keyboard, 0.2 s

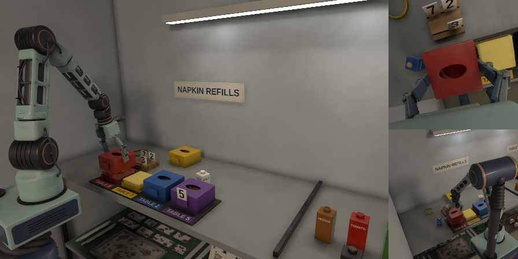R -383 457 1211, 12 98 17, 80 0 -60, 124. Base. Camera 562, -1 27 96, 100 3 0

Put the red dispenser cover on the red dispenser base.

> f10 x5
